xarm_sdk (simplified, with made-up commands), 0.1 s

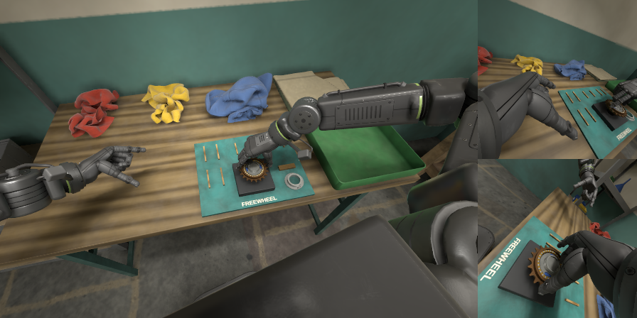R 401 -194 84, 2 4 -100, 31 95 5, 60, tips 13 -6 104, 17 86 105, 3 48 92, -8 34 55, -18 33 49. L 472 89 150, -24 -81 -54, -96 29 -1, 61, tips 13 11 103, 13 -89 104, 5 -37 63, -8 -33 56, -18 -33 50. Base. Head -23 54. Camera 120 -29 568, 53 -23 -81, -39 -92 0
right.set_servo_cartesian([400.9, -194.4, 84.1, 177.3, 0.5, 161.7])
right.set_gripper_position(634)
right.move_thumb(12.6, -5.9, 104.3)
right.move_index(16.9, 85.7, 105.1)
right.move_middle(3.4, 48.0, 92.1)
right.move_ring(-8.0, 33.5, 55.1)
right.move_little(-18.2, 33.1, 49.5)
left.set_servo_cartesian([471.6, 89.4, 150.3, -179.3, -57.3, -107.2])
left.set_gripper_position(641)
left.move_thumb(12.7, 10.6, 103.2)
left.move_index(12.8, -88.8, 103.9)
left.move_middle(4.9, -36.9, 62.7)
left.move_ring(-8.3, -33.4, 55.7)
left.move_little(-18.2, -32.5, 50.4)
base.move(0.0, 0.0, 0.0)
head.move(-22.9, 54.4)

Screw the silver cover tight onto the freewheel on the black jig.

right.set_servo_cartesian([400.8, -194.3, 84.2, 177.3, 0.5, 161.7])
right.set_gripper_position(850)
right.move_thumb(12.4, -10.7, 103.8)
right.move_index(19.6, 89.3, 104.6)
right.move_middle(4.3, 86.7, 104.9)
right.move_ring(-8.1, 33.6, 54.6)
right.move_little(-17.8, 33.1, 49.1)
left.set_servo_cartesian([471.4, 89.2, 150.4, -179.3, -57.2, -107.2])
left.set_gripper_position(644)
left.move_thumb(12.6, 10.3, 103.3)
left.move_index(12.8, -88.9, 104.2)
left.move_middle(4.9, -36.9, 62.6)
left.move_ring(-8.5, -33.4, 55.6)
left.move_little(-18.0, -32.5, 50.4)
base.move(-0.1, 0.0, 0.0)
